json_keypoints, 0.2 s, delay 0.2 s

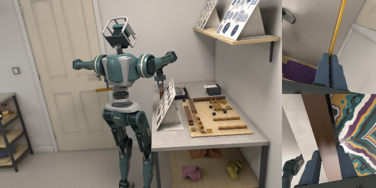R 532 -67 87, 0 0 -100, 45 -89 0, 29. L 349 454 113, 0 0 -100, 80 60 0, 4. Base. Camera -1355 -1019 770, 80 50 -33, 50 -86 -11
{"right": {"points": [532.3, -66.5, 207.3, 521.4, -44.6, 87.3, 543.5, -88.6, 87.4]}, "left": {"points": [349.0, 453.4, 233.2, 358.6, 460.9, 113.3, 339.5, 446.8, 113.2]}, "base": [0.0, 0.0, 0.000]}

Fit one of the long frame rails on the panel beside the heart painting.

{"right": {"points": [531.9, -67.6, 204.4, 523.3, -50.4, 84.4, 540.8, -85.2, 84.4]}, "left": {"points": [348.8, 453.5, 233.2, 357.1, 459.9, 113.2, 340.8, 447.9, 113.2]}, "base": [-0.1, 0.0, 0.000]}
